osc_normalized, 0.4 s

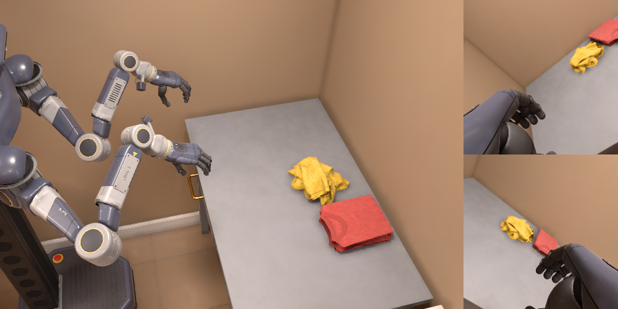R 558 -173 1113, 18 0 -98, 98 0 18, 49, tips 15 15 124, 22 79 126, 4 79 125, -12 80 121, -28 82 110. L 558 158 1112, 17 0 -98, -98 0 -17, 49, tips 15 -15 124, 21 -79 125, 4 -79 125, -13 -80 122, -27 -81 109. Base. Camera 446 -1116 2180, 16 67 -73, 97 -24 0

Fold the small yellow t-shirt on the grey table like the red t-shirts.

[-0.002, -0.002, 0.001, 0.000, 0.000, 0.000, -0.03, 0.000, 0.000, 0.000, 0.000, 0.000, 0.000, 0.000, 0.000, 0.000, 0.000, 0.000, 0.000, 0.000, 0.000, 0.000, -0.002, -0.002, 0.001, 0.000, 0.000, 0.000, -0.03, 0.000, 0.000, 0.000, 0.000, 0.000, 0.000, 0.000, 0.000, 0.000, 0.000, 0.000, 0.000, 0.000, 0.000, 0.000, 0.452, -0.097, -0.003]
